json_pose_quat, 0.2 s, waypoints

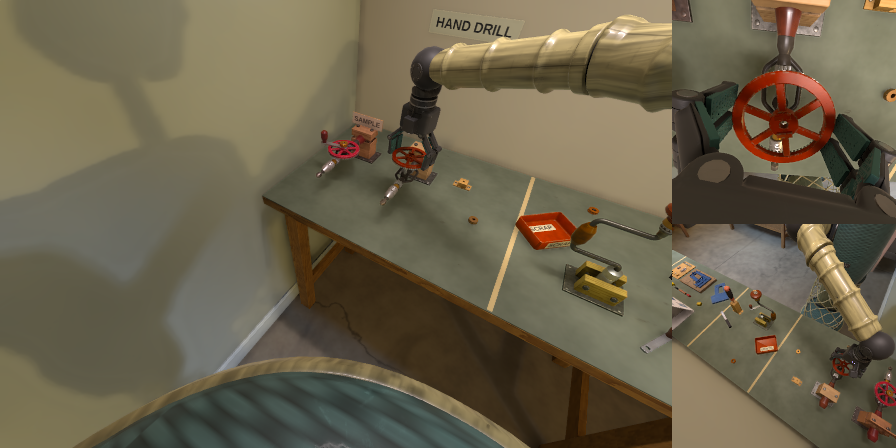R 829 173 928, 0 0 -100, -30 -95 0, 101. Base. Camera 121 38 1388, 60 32 -73, 47 -88 0
{"arm": {"position": [0.829, 0.173, 0.928], "rotation": [0.001, 0.988, -0.153, -0.002], "gripper": 0.101}, "base": [0.000, 0.000, 0.000]}

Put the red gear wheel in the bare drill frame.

{"arm": {"position": [0.829, 0.178, 0.919], "rotation": [-0.001, 0.988, -0.153, -0.002], "gripper": 0.092}}
